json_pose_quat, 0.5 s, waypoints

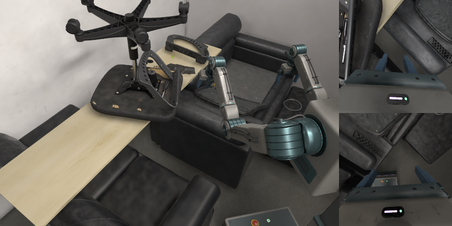R 725 -240 909, 0 0 -100, 0 -100 0, 110. L 773 268 917, 32 19 -93, -8 -97 -23, 45. Camera -366 685 1865, 70 -13 -70, -19 -98 0
{"right": {"position": [0.725, -0.240, 0.909], "rotation": [0.000, -1.000, 0.000, 0.001], "gripper": 0.110}, "left": {"position": [0.773, 0.268, 0.917], "rotation": [0.108, -0.980, 0.057, -0.158], "gripper": 0.045}}

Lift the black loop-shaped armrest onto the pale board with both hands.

{"right": {"position": [0.725, -0.239, 0.909], "rotation": [0.000, -1.000, 0.000, 0.000]}, "left": {"position": [0.742, 0.398, 0.952], "rotation": [0.274, -0.891, 0.198, -0.304]}}
